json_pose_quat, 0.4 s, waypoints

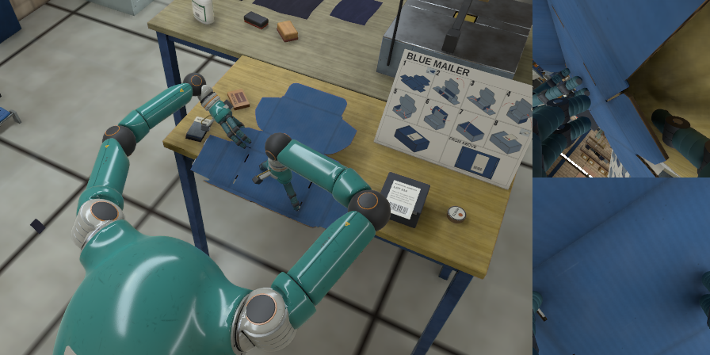R 551 -3 815, 22 10 -97, 42 89 19, 126, tips 0 -83 141, 12 81 143, -12 82 142. L 641 171 841, -7 -84 -54, 76 30 -57, 57, tips 0 38 145, 12 -37 146, -12 -37 146. Base. Camera -269 -467 1976, 55 34 -77, 52 -86 -1
{"right": {"position": [0.551, -0.003, 0.815], "rotation": [0.096, 0.223, 0.967, 0.075], "gripper": 0.126, "thumb": [0.000, -0.083, 0.141], "index": [0.012, 0.081, 0.143], "middle": [-0.012, 0.082, 0.142]}, "left": {"position": [0.641, 0.171, 0.841], "rotation": [0.174, 0.385, 0.788, -0.448], "gripper": 0.057, "thumb": [0.000, 0.038, 0.145], "index": [0.012, -0.037, 0.146], "middle": [-0.012, -0.037, 0.146]}, "base": [0.000, 0.000, 0.000]}

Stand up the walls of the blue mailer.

{"right": {"position": [0.553, -0.004, 0.809], "rotation": [0.095, 0.222, 0.968, 0.074], "thumb": [0.000, -0.086, 0.140]}, "left": {"position": [0.644, 0.124, 0.841], "rotation": [0.173, 0.387, 0.787, -0.448], "gripper": 0.058}}
